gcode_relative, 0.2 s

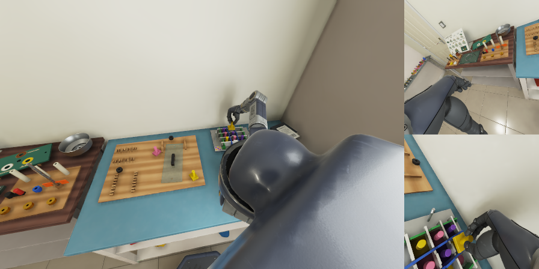R 370 -739 115, 0 -1 -100, 97 -24 0, 8, tips 16 34 124, 24 57 125, 6 57 125, -10 43 56, -22 42 51. L 354 393 374, 0 0 -100, -100 0 0, 96, tips 15 12 123, 21 -106 124, 4 -106 125, -13 -107 122, -28 -104 102. Base. Head -52 44. Camera 83 -65 692, 44 -57 -70, -79 -62 0

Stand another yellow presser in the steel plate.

T1 G91 G1 X-0.6 Y-0.3 Z-3.8 A-0.3 B-0.2 C4.5 S0.0
T1 M100 (thumb) -1.6 -0.3 0.1
